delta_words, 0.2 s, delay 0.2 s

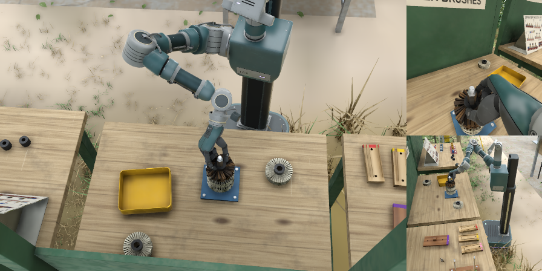R -7 1379 659, 34 82 -45, -81 1 -59, 19, tips 15 24 124, 15 72 125, 7 43 67, -9 40 59, -21 40 53. Base. Camera 2329, -4 87 49, 100 5 0

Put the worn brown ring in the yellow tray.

R up 68 tipaway 0 close 15t502518496i503478494m500501496r499501499l500501497 B500500500
